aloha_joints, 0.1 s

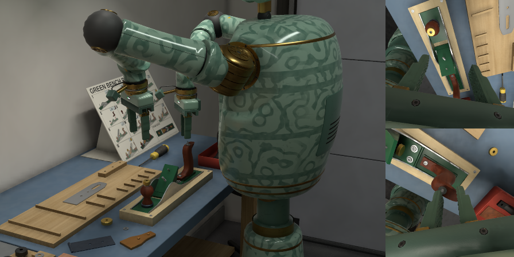R joints 103 22 -115 124 106 -79 79, 357 -67 1049, 0 1 -100, 71 -71 -1, 22. L joints 125 44 -127 130 118 -70 156, 383 172 1120, 0 -10 -100, 86 -50 5, 64. Torso joints 456. Base. Camera -453 1501 1616, 43 -85 -30, -89 -45 0
[2.179, 0.772, -2.218, 2.276, 2.064, -1.230, 2.728, 0.58, 1.794, 0.392, -2.006, 2.165, 1.855, -1.385, 1.375, 0.20, 0.456, 0.000, 0.000, 0.000]

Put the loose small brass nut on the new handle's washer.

[2.179, 0.773, -2.218, 2.274, 2.065, -1.231, 2.726, 0.58, 1.769, 0.494, -2.005, 2.080, 1.867, -1.393, 1.194, 0.27, 0.456, 0.000, 0.000, 0.000]
